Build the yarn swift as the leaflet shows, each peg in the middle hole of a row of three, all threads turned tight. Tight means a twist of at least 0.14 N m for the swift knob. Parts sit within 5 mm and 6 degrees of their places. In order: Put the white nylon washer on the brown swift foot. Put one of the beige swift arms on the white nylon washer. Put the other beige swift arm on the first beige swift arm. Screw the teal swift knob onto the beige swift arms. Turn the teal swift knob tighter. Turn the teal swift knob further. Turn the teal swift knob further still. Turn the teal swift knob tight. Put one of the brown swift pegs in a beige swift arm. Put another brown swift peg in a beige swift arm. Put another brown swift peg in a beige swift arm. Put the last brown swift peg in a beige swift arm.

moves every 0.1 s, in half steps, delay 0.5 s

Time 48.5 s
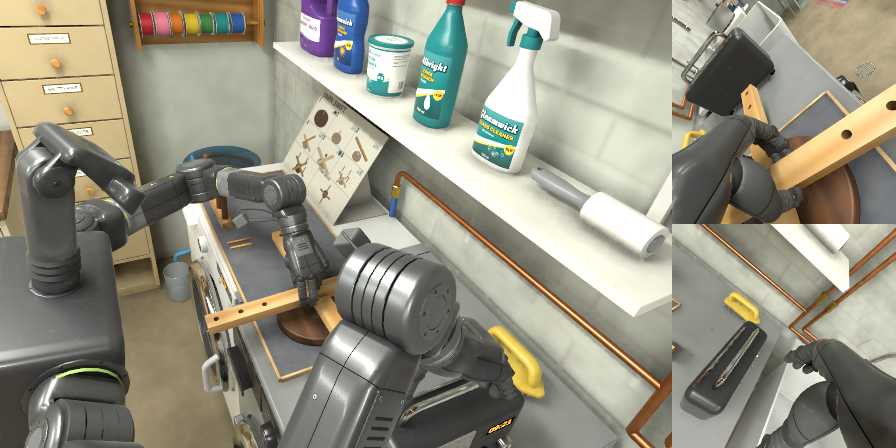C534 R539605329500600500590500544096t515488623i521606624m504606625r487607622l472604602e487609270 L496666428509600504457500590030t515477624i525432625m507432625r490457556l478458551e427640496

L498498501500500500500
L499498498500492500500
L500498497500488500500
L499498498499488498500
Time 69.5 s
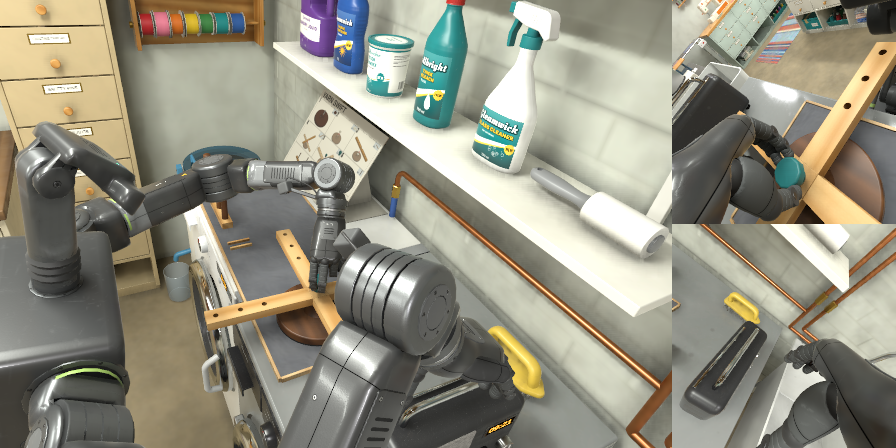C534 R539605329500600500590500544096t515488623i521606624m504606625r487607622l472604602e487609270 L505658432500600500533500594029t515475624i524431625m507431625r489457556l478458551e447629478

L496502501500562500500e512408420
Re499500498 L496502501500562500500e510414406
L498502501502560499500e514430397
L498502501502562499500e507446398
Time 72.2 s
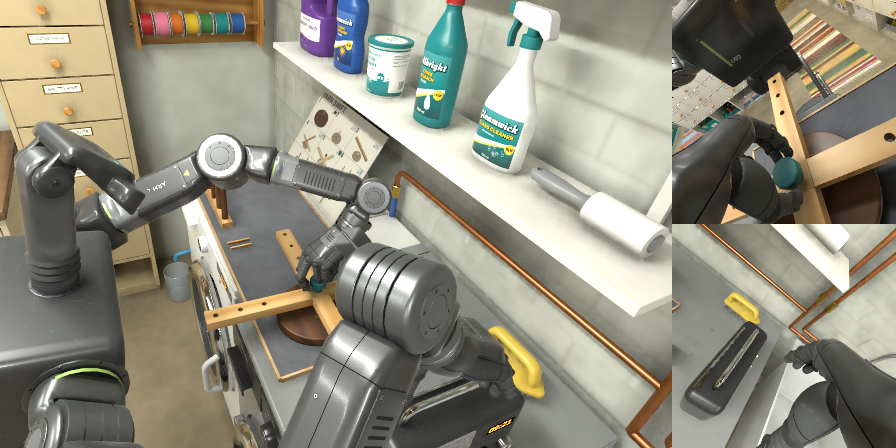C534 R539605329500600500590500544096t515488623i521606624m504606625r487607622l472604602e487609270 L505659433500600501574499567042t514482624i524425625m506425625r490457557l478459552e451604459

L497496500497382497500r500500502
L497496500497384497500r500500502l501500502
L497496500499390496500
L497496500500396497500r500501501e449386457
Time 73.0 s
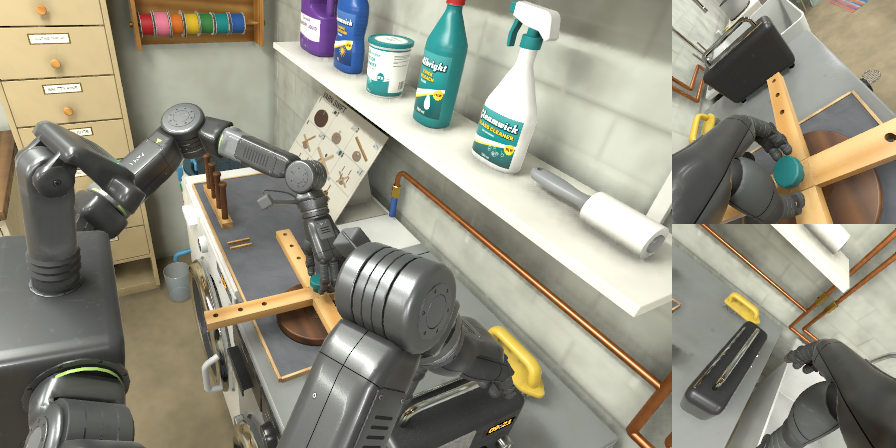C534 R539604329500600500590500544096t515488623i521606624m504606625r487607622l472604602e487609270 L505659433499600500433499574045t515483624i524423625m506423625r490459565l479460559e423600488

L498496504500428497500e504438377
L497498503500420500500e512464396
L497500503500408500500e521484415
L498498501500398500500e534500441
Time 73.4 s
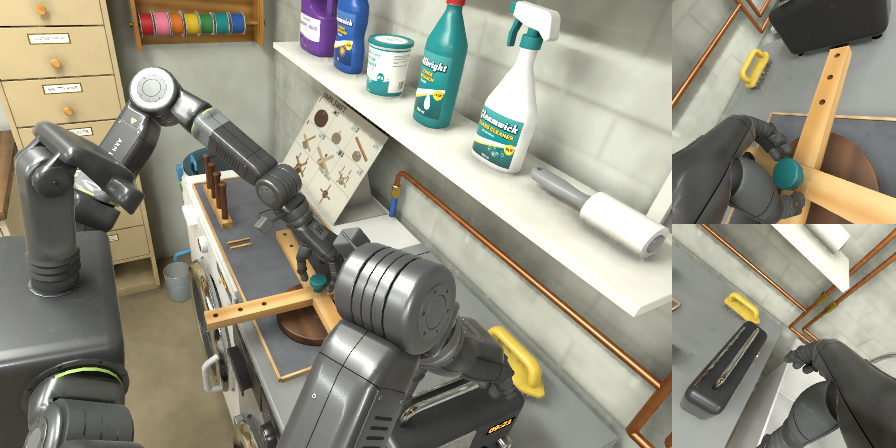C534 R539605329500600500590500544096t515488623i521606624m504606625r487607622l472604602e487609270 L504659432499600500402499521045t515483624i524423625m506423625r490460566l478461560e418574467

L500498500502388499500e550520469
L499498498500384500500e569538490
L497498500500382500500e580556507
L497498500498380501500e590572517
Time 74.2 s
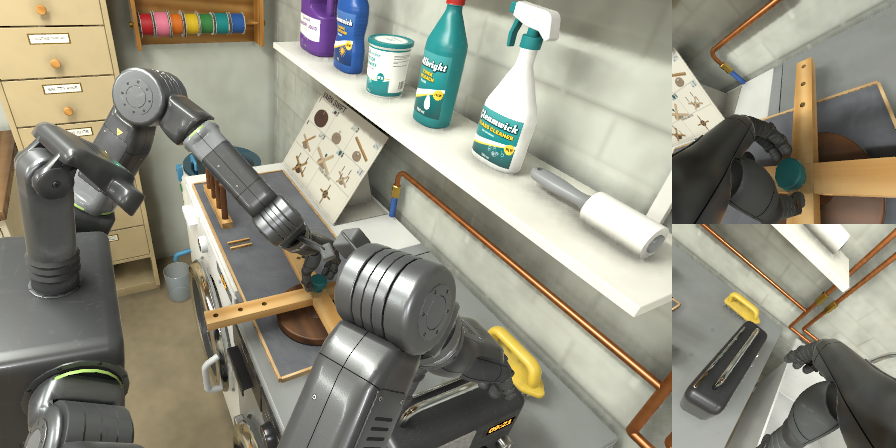C534 R539604329500600500590500544096t515488623i521606624m504606625r487607622l472604602e487609270 L505658433501600500452500412045t515483624i524423625m506423625r490460566l478461560e430571443

L494502502498412501500
L494500502498442501500
L494500500498472501500
hold
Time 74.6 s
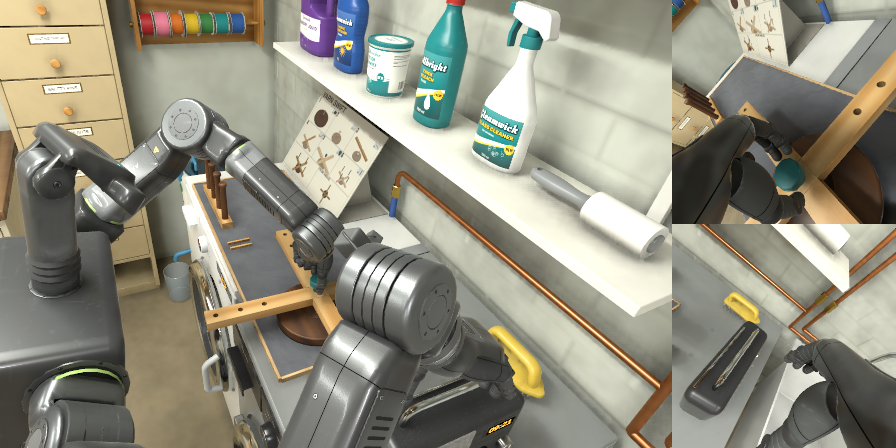C534 R539605329500600500590500544096t515488623i521606624m504606625r487607622l472604602e487609270 L505658432502600500530500405045t515483624i524423625m506423625r490460566l478461560e447589447

hold
hold
L498498501498506501500t500497500i500503500m500504500
L500498503498512501500t500495500i500505500m500505500e501506504
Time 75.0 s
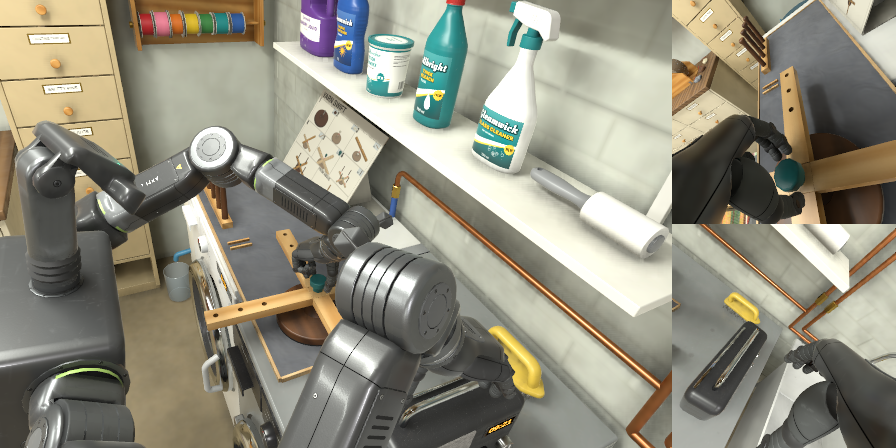C534 R539605329500600500590500544096t515488623i521606624m504606625r487607622l472604602e487609270 L504658433501600501567500426045t515483624i524423625m506423625r490460566l478461560e453598448

L498498501500524500500t500495500m500505500e499508514
L498498501500540500500t500496500i500505500m500505500
L498498501500568500500t500499500i500504500m500505500e479476518
L496498501500596500500t500501500i500504500m500505500
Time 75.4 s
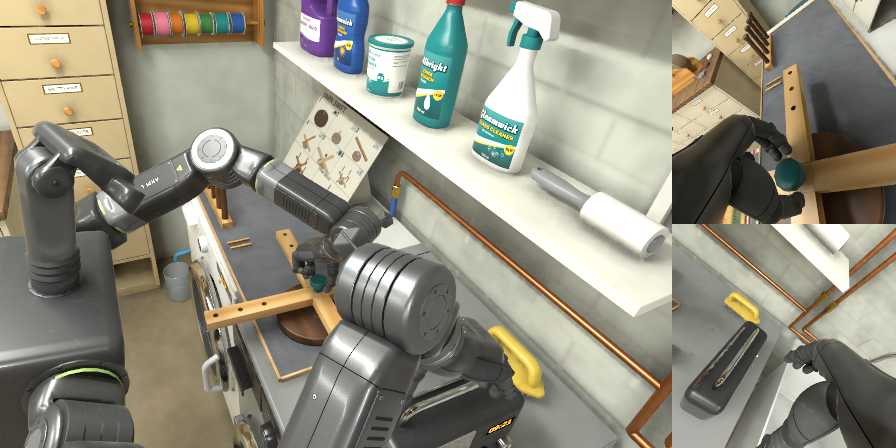C534 R539605329500600500590500544096t515488623i521606624m504606625r487607622l472604602e487609270 L504659433500600500567500425044t515483624i524424625m506424625r490460566l478461560e453599448

L496498501500612497500i500505500m500500499e453460547
L496498501499616498500i500502500m500499500
L497498500500616500500t500489498i499503499m500505499r500500499l501500499
L497496500500616500500t501479495i498508497m500510497r500500497l501500497
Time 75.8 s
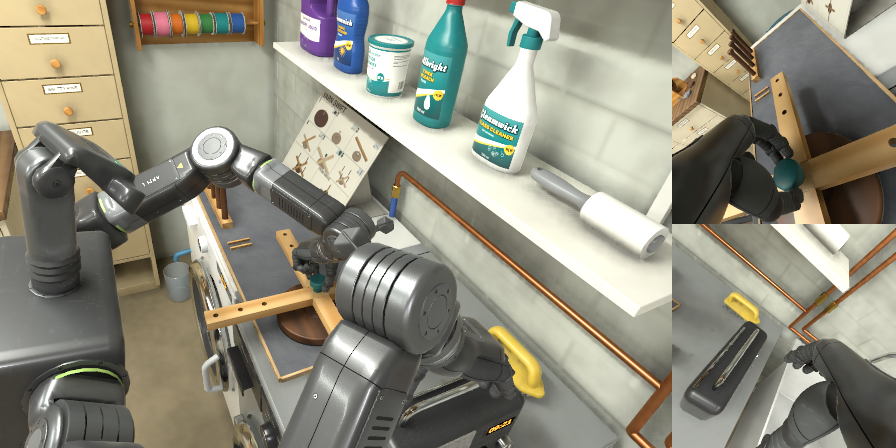C534 R539605329500600500590500544096t515488623i521606624m504606625r487607622l472604602e487609270 L505659433500600500545500410034t515479625i524430625m506430626r490460566l478461560e451598451

L497498500500614500500t502473492i498512496m499513495
L497498503499616498500t501478494i499511497m499511496r500500497l501500497
L497496503499616498500t500477494i499512497m500512496r500500497l501500497e438538589
L497496503499614498500t500476493i499513497
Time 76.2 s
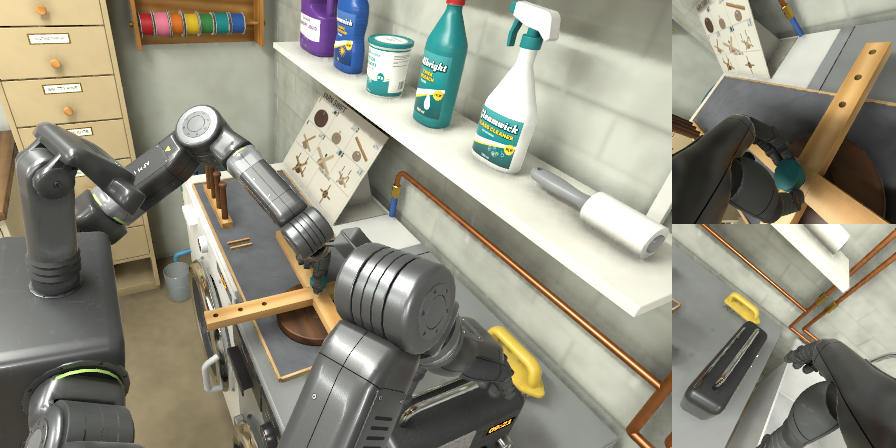C534 R539604329500600500590500544096t515488623i521606624m504606625r487607622l472604602e487609270 L505659433500600500470500404033t516479625i524432625m506431625r490460566l479461560e442592463

L496498501500610500500r500500497l500500498
L496498501500606500500m499512495r500499497l500500498e461556556
L497498503498600501500
L497498503497596500500m499513495r500499498l500499498
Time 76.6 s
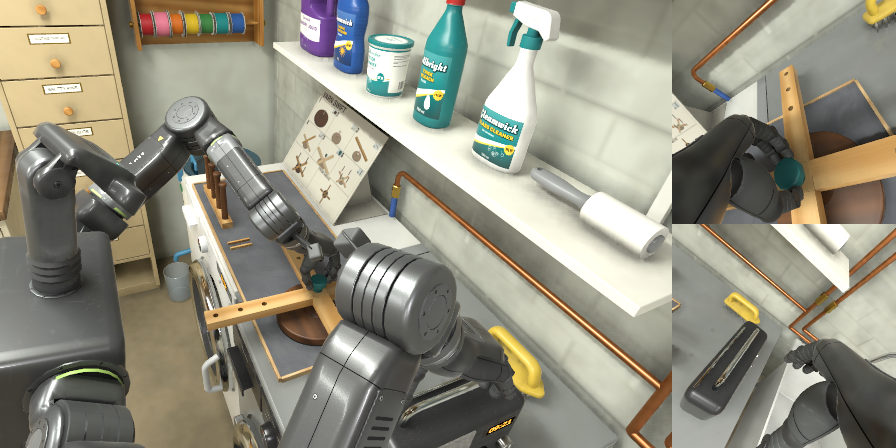C534 R539605329500600500590500544096t515488623i521606624m504606625r487607622l472604602e487609270 L505659433500600500412500453030t516477624i524432625m506433625r490460562l479461556e431597481

L497496503497598500500e514594525
L497496503498602501500r500499498e536614511
L497498503498604501500e553606491
L497498503498610501500r500499499l500499499
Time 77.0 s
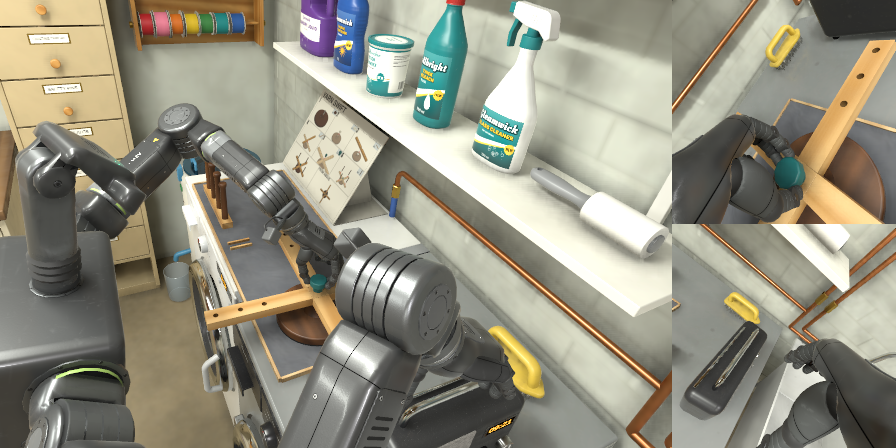C534 R539605329499600500590500544096t515488623i521606624m504606625r487607622l472604602e487610270 L505659432500600501403500522029t516476624i525432625m506432625r490459559l479461553e423607492

L497498503500614503500
L497498503498616504500e582516436
L497498503498616504500i497514496r499499499e578494426
L495498504500616503500
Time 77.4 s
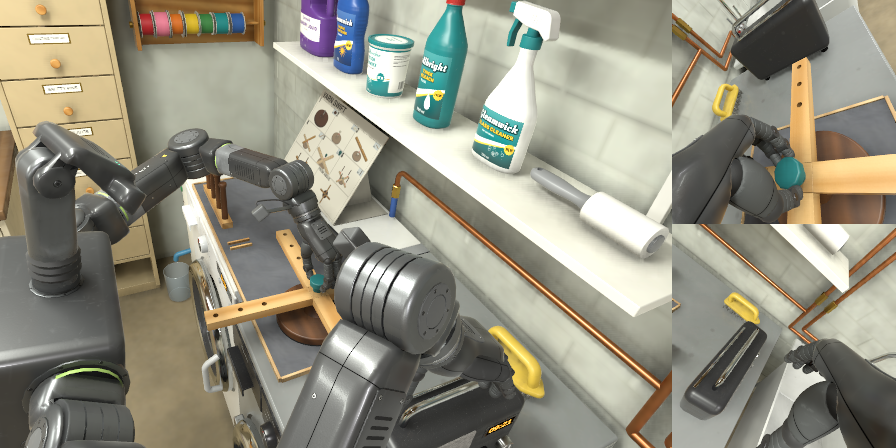C534 R539604329500600500590500544096t515488623i521606624m504606625r487607622l472604602e487609270 L505659432500600501438500578029t516476624i525432625m506432625r490459557l478460552e428626494

L495498504501612502500e572474410
L497498503500596503500e555464417
L497498503501576502500e543454430
L497498503501566502500e528440435
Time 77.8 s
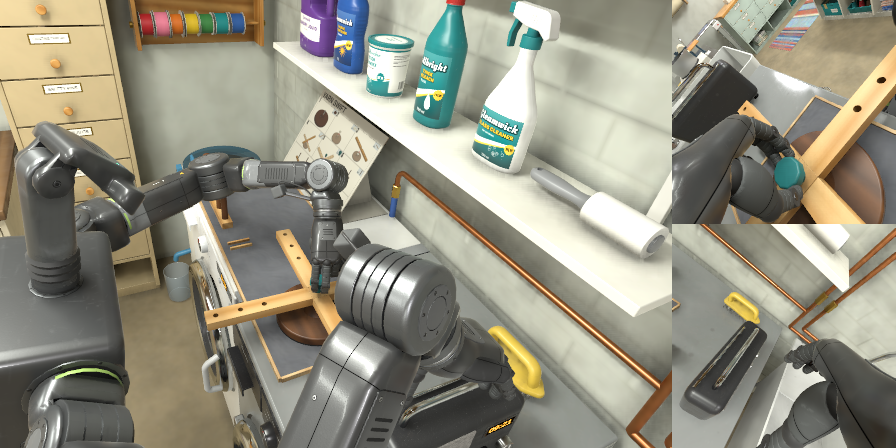C534 R539605329500600500590500544096t515488623i521606624m504606625r487607622l472604602e487609270 L505659432500600500509500600029t516476624i524432625m506432625r490458556l478459551e442630484

L497498503501562502500e519420430
L497498503501560502500e515406417
Re499502498 L497498503501560502500e513414406
L497498503503558500500e511428400
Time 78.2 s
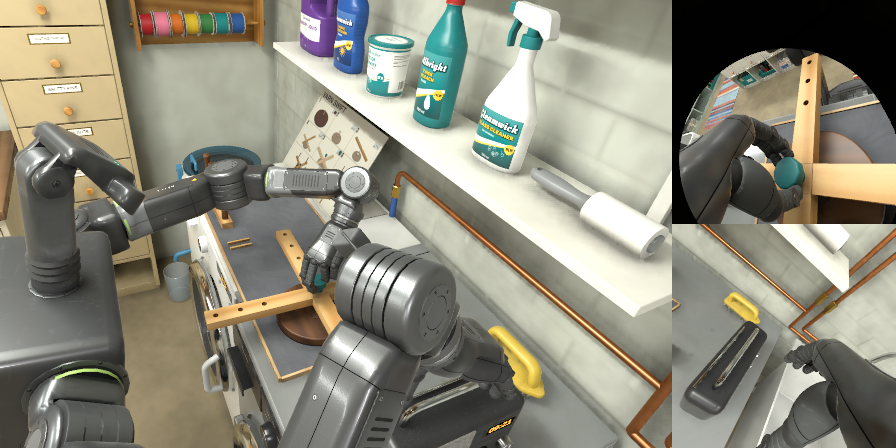C534 R539605329500600500590500544096t515488623i521606624m504606625r487607622l472604602e487609270 L505659432501600500571500570029t516476624i523432625m505432625r490457556l478459551e452624469

L497498503502560499500e508440397
L498498504502564499500e505458408
L498496504500554500500t500477493
L498496504500532500500
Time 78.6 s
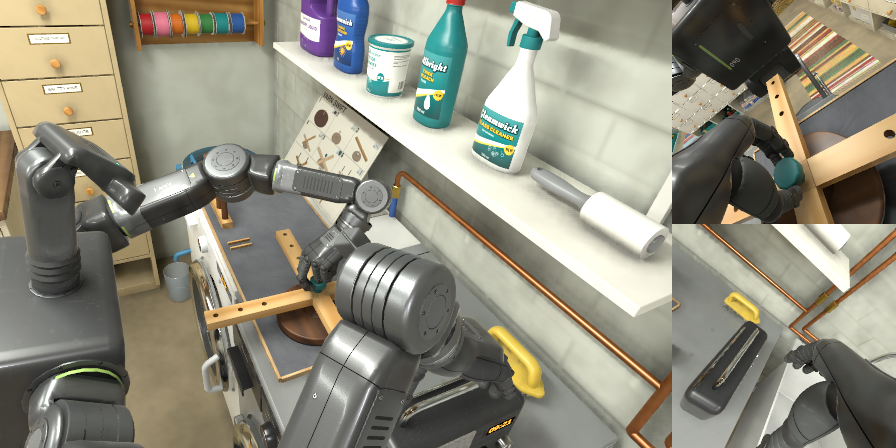C534 R539605329500600500590500544096t515488623i521606624m504606625r487607622l472604602e487609270 L505659432499600500593501536029t515476624i523432625m505432625r490457556l478459551e455608455

hold
hold
hold
L497498500500500500500
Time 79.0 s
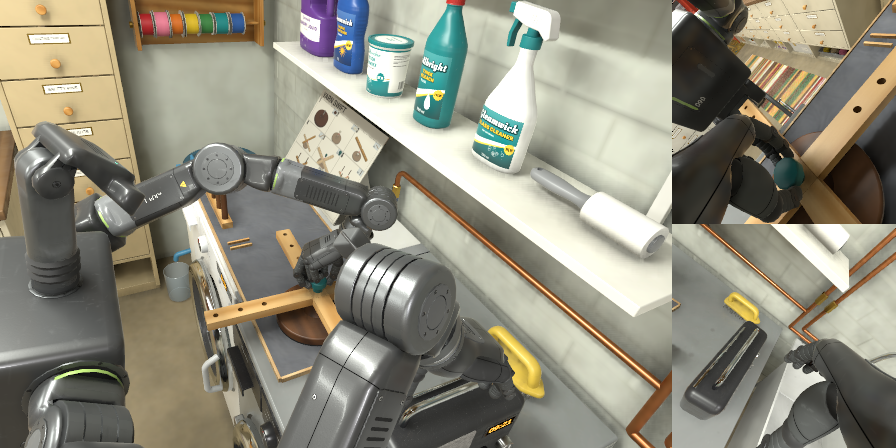C534 R539605329500600500590500544096t515488623i521606624m504606625r487607622l472604602e487609270 L505659432500600500600500502029t515476624i523432625m505432625r490457556l478459551e456599439

hold
hold
hold
L498498501502496499500t502479494i499511496m500512495
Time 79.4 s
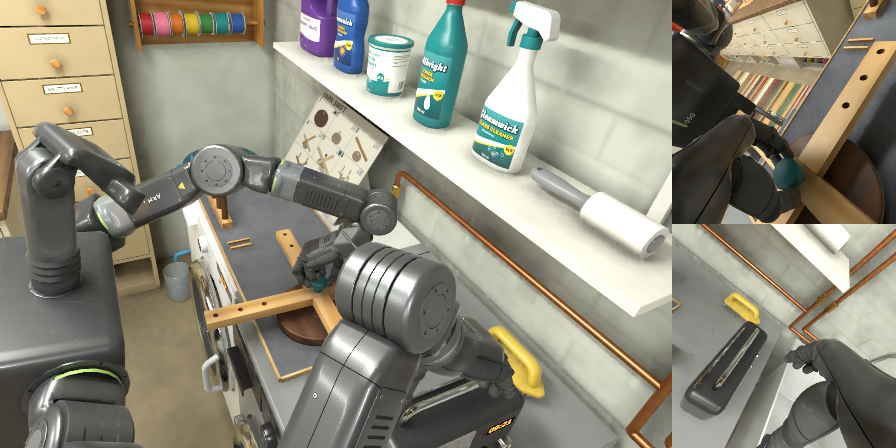C534 R539605329500600500590500544096t515488623i521606624m504606625r487607622l472604602e487609270 L505659433500600500600500497029t513476624i523432625m505432625r490457556l478459551e456599439

L498498501502492499500t501490498i500505499m500506498
L497496503502486499500t500501500i500499500m500500501
L497496503499474498500m500499500
L496498501499440498500t501501500i499498500m500499500e498518552
L496500501499408498500t501502500i499498500m500498499e489524587
L497500503500388500500t501504500i500497500m500497500e476526609
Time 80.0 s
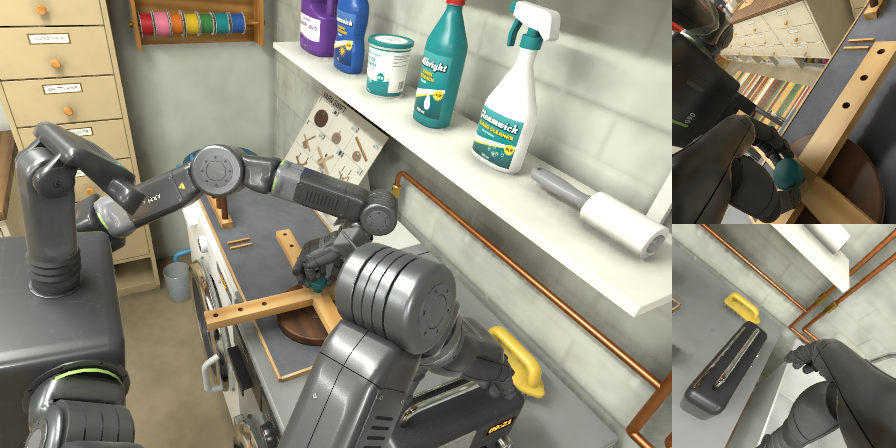C534 R539605329500600500590500544096t515488623i521606624m504606625r487607622l472604602e487609270 L505659433499600501600501498029t513476624i524432625m505432625r490457556l478459551e456599439

L497498503500382500500t501506500i500494500m500493499r500500503l500500503e458524622
L496496501498382501500t501504500i500494500m501493499r500501504l500501503e441524627
L494494500497382500500i500496500m501496500r500502507l501502506e432528626
L496496498499382498500t501500500m501500500r500501504l501501503e423532618
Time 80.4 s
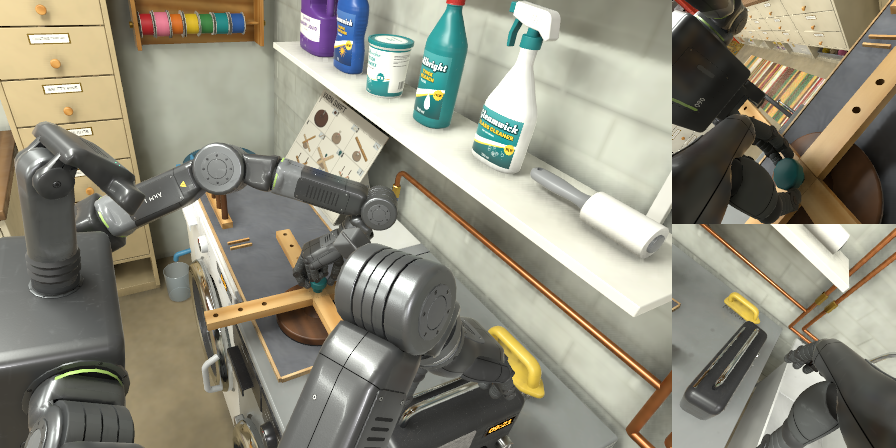C534 R539605329500600500590500544096t515488623i521606624m504606625r487607622l472604602e487609270 L505659433500600501594499534035t513479624i523429625m505429626r490457556l478459551e455602448

L497498500499382498500r500499503l500500503e418534607
L497494500499382498500m500501500r500500502l500500502e414512584
L497496500499384498500
L497494497500386497500r500500502
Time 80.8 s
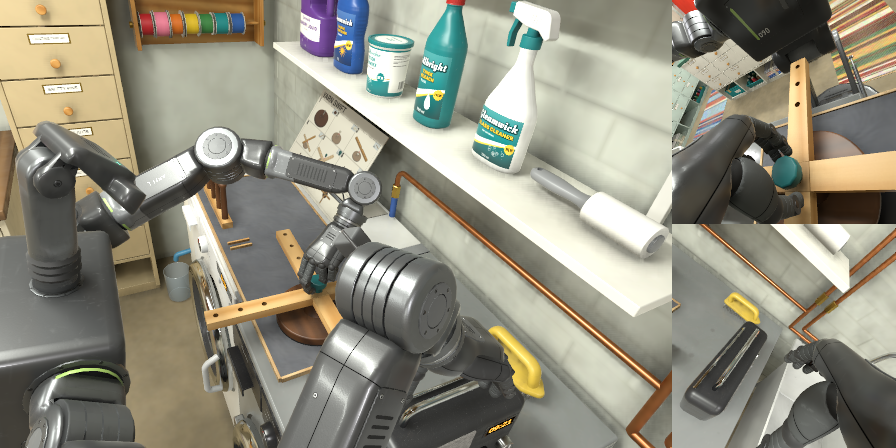C534 R539604329500600500590500544096t515488623i521606624m504606625r487607622l472604602e487609270 L504659433499600501542499591046t514484624i523423625m506422625r490459560l478460555e445606472

L497498497500390497500r500500502l501500501e434410494
L496496498500396497500
L496498498500402497500r500501501e464368423
L496498498500408497500
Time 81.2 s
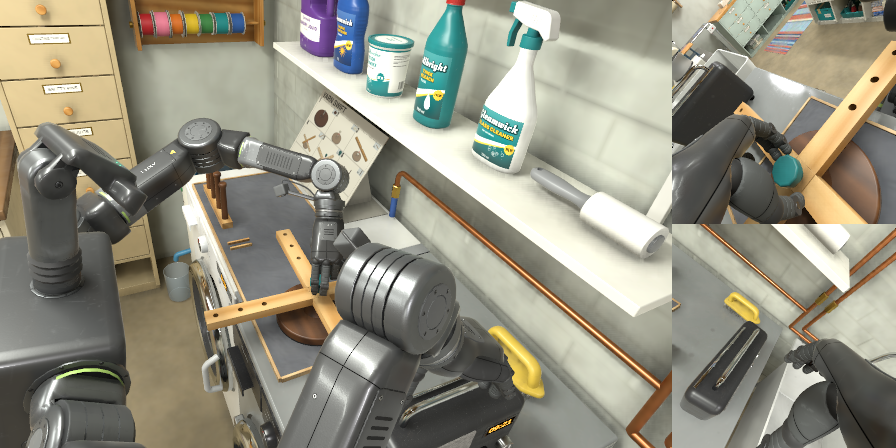C534 R539604329500600500590500544096t515488623i521606624m504606625r487607622l472604602e487609270 L505659433498600501465499594046t515484624i523423625m506423625r490459564l478460558e429608488

L497498500500412500500e490366343
L497498503500416500500e498390331
L498498504502414499500e505428352
L495496504502410499500e513460385
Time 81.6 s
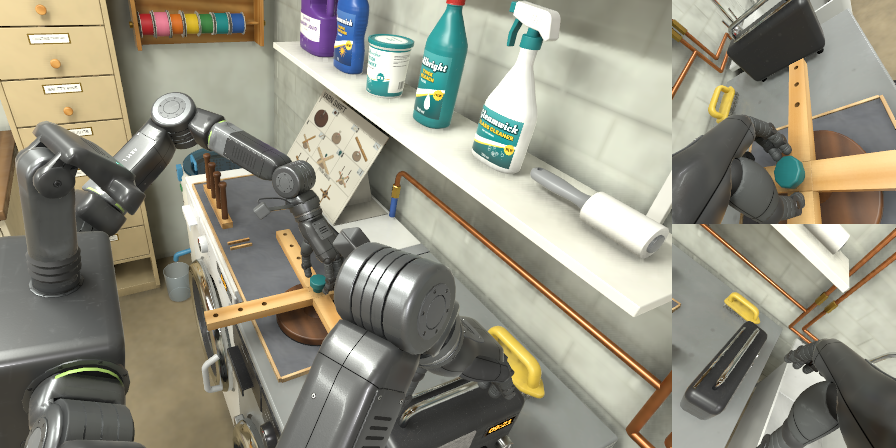C534 R539604329500600500590500544096t515488623i521606624m504606625r487607622l472604602e487609270 L505659433499600500417499555046t515484624i523423625m506423625r490459566l479460559e419588482

L497498503500402500500e525486419
L498498501500394500500e540508452
L500500500500388500500e558528481
L500498500502382499500e574546499
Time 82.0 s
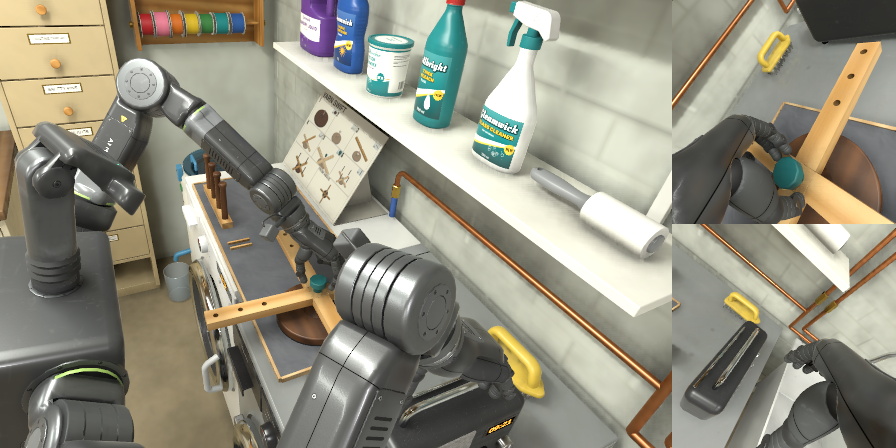C534 R539605328500600500590500544096t515488623i521606624m504606625r487607622l472604602e487609270 L504659432499600499400499500046t515484624i523423625m506423625r490460566l479460559e418567454

L497498500500380500500e586562510
L496500498500382500500e591578519
L496500498498382501500e591592521
L496500498498382501500e588604524
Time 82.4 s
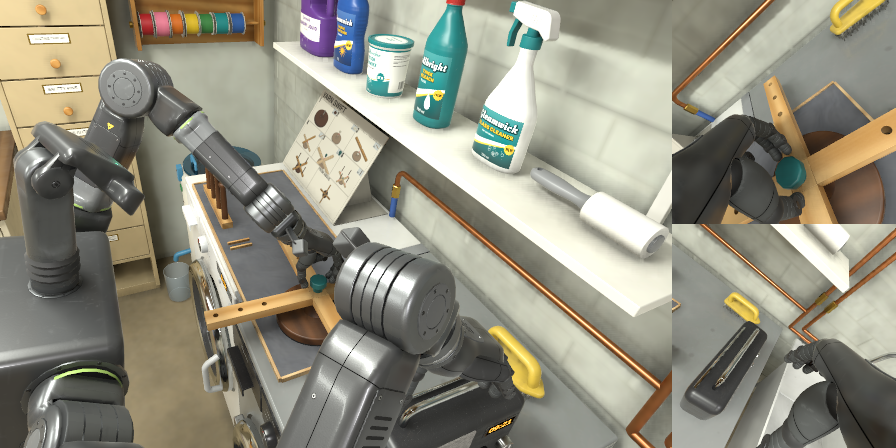C534 R539605329500600500590500544096t515488623i521606624m504606625r487607622l472604602e487609270 L505659433500600499427500431046t515484624i523423625m506423625r490460566l479460559e425568443

L496500501497386503500e579610524
L494500502498400504500e564602518
L494502502500420503500
L496500501498454501500
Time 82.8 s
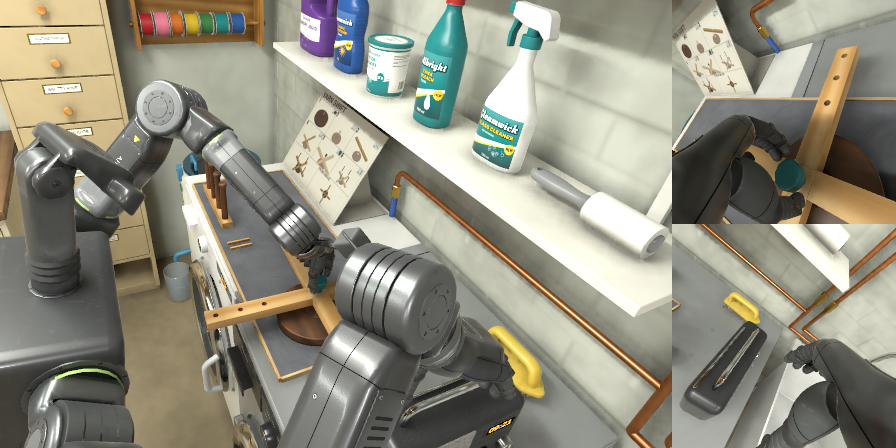C534 R539605329500600500590500544096t515488623i521606624m504606625r487607622l472604602e487609270 L505659433502600500498500400046t515484624i523423625m506423625r490460566l479460559e441581446

L494498500
hold
hold
L498500501500500500500
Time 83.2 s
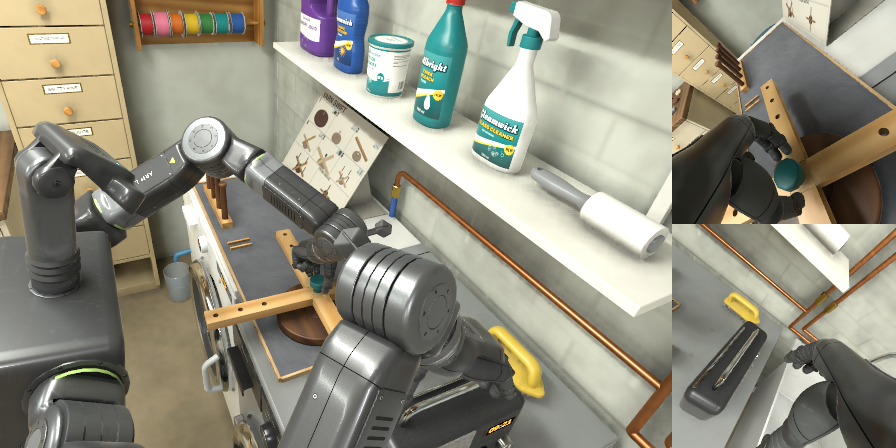C534 R539605329500600500590500544096t515488623i521606624m504606625r487607622l472604602e487609270 L505659433501600501556500417046t515484624i523423625m506423625r490460566l479460559e453599449

L498500501500502500500t500495500i500505500m500505500
L498498501500508500500
L498498501500518500500i500505500m500505500
L498498501500530500500t500497500i500505500m500505500e498504513
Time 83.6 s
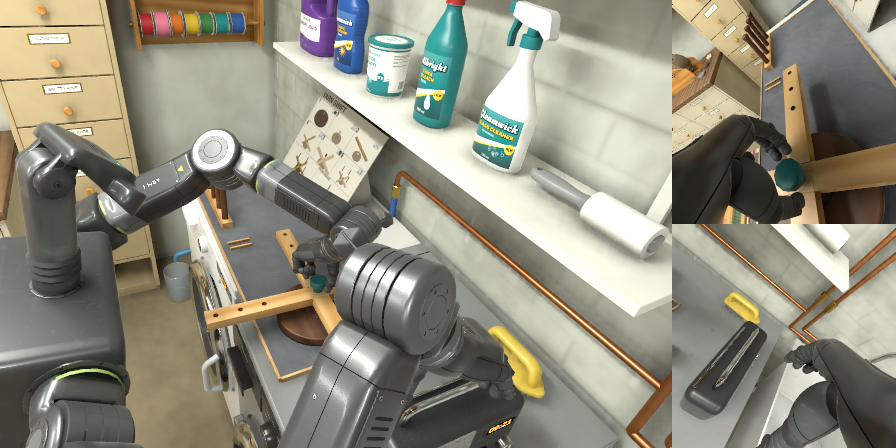C534 R539604329500600500590500544096t515488623i521606624m504606625r487607622l472604602e487609270 L504659433501600500567500426046t515484624i523423625m506423625r490460566l479460559e453600449

L497498500500554500500t500497500i500505500m500505500
L496498501500582500500t500501500i500505500m500505500e471468525
L497496503500604500500t500501500i500501500m500501500
L496496501500614500500t500490499i500504499m500504499r500500499e450460549
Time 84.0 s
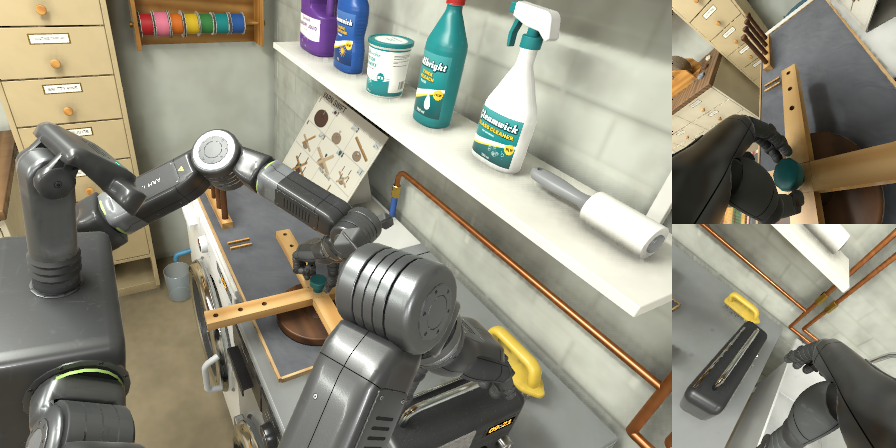C534 R539605329500600500590500544096t515488623i521606624m504606625r487607622l472604602e487609270 L505659433500600500565500424038t515480624i523427625m506427625r490460566l479460559e453599449

L497498500500616500500t501479495i499508497m500507497r500500497l500500497
L497498500499616498500t502473492i499512496m500511495
L498498501499616498500r500500497
L497498503500614500500t501475493i499513497m500512496r500500497l501499498
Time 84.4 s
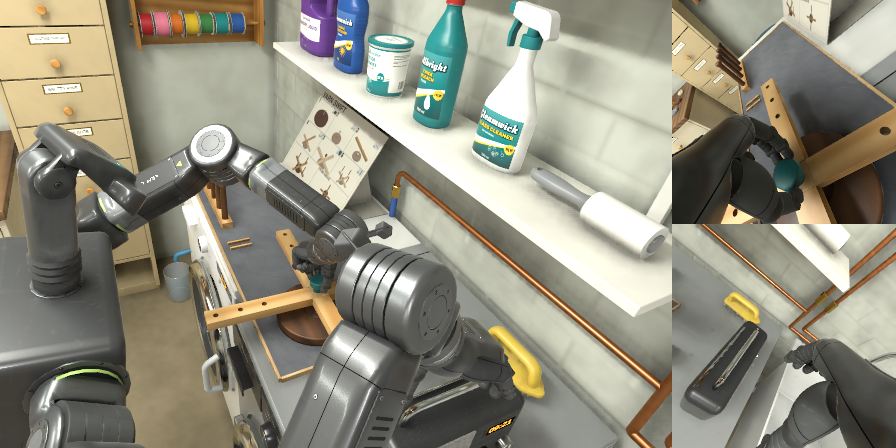C534 R539604329500600500590500545096t515488623i521606624m504606625r487607622l472604602e487609270 L505659433500600500519500402034t516480624i523432626m506432625r490460566l479460559e448595455

L497498503500616500500l501499498
L498498501500616500500m499512496r500500497l501499498e439542585
L497498503499612498500l500500498
L497498503499608498500r500499497l500500498
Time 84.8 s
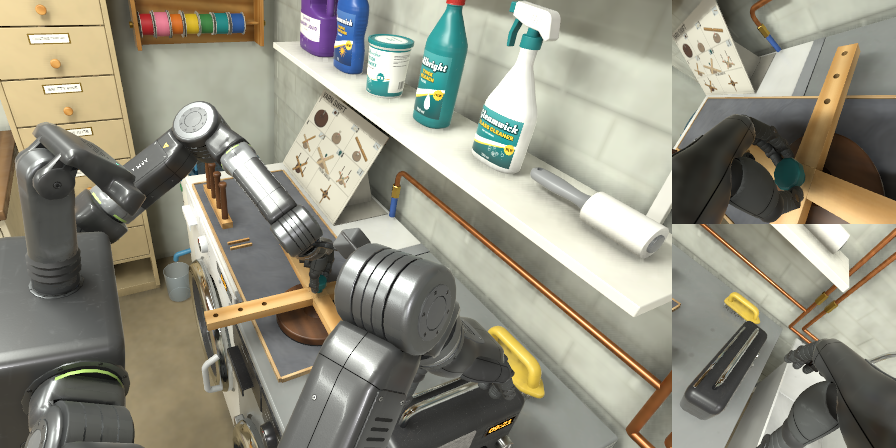C534 R539605329500600500590500544096t515488623i521606624m504606625r487607622l472604602e487609270 L505659433500600500452500412030t516477624i524432625m506432625r490460563l479460557e438593469

L497498503497602500500
L497498503498598501500i498514496r500499498l500499498
L497498503498596501500e503576527
L498498501498598501500e523600517
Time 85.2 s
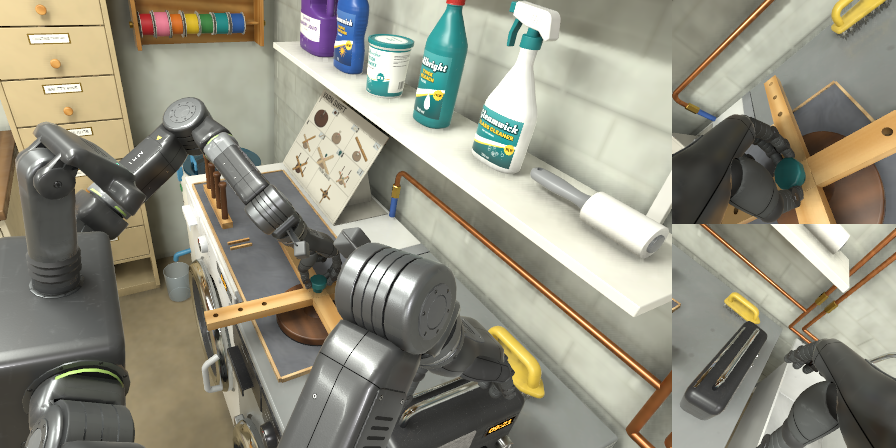C534 R539604329500600500590500544096t515488623i521606624m504606625r487607622l472604602e487609270 L505659433500600500404500470029t516477624i524432625m506432625r490460560l479459554e427600486

L497498503498602501500t500475492r500499499e545612500
L497498503498606501500
L497500503498614501500
L497498503498616501500r500499499
